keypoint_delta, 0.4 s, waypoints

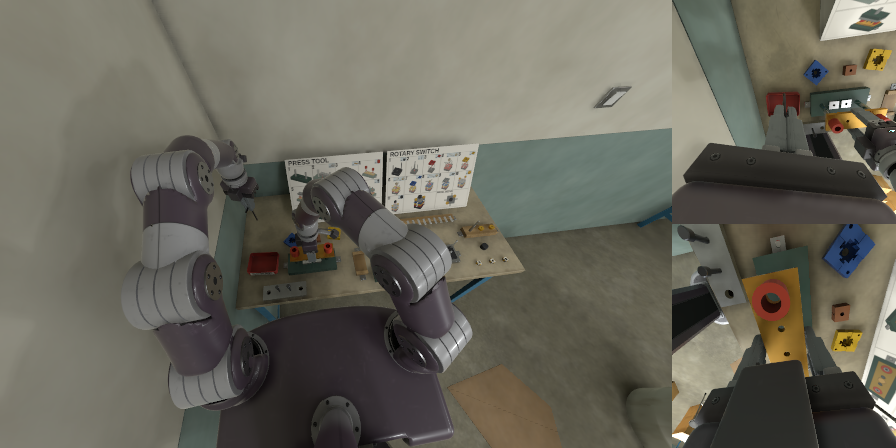R -91 757 394, 0 100 0, -13 0 99, 56. L -299 606 492, 0 100 1, 98 1 -17, 4. Camera 883, 0 82 57, 100 0 0

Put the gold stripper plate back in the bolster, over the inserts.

R492498509498500512501499491 L500500500496500500505500499
